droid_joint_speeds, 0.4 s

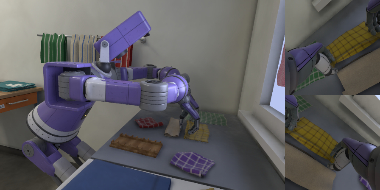R joints 127 9 -90 91 -113 88 -95, 534 79 818, -24 1 -97, 97 -5 -24, 26, tips 15 26 124, 21 68 125, 4 68 125, -13 68 122. L joints 135 63 -101 108 76 -69 45, 542 262 818, -23 2 -97, -97 5 23, 26, tips 15 -26 124, 21 -67 125, 4 -68 125, -12 -68 121. Torso joints 261. Base. Camera 503 -798 1157, -22 95 -21, 97 23 6

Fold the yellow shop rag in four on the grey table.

[0.00, 0.00, 0.00, -0.01, 0.02, 0.01, -0.01, 0.69, 0.000, -0.007, 0.000, 0.000, 0.005, 0.001, 0.001, 0.006, -0.001, 0.000, 0.008, 0.000, 0.00, 0.00, 0.01, -0.01, 0.02, -0.01, -0.01, 0.69, 0.000, 0.006, 0.000, 0.000, -0.006, 0.000, 0.001, -0.007, -0.001, 0.000, -0.012, -0.001, 0.000, 0.000, 0.000, 0.000]
